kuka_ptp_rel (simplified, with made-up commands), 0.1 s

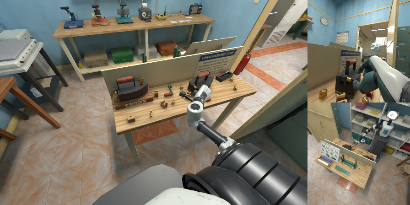R joints -15 43 99 -50 -64 131, 423 -561 115, 68 -48 -55, -2 -76 65, 12, tips 15 28 124, 15 66 126, 6 43 73, -10 40 64, -21 39 59. Torso joints 354. Base. Head -29 47. Camera 74 -43 613, 57 -32 -75, -48 -88 1

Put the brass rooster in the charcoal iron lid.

GRIP(11.5)
SET_little({little_x 0.2, little_y 0.3, little_z 1.2})
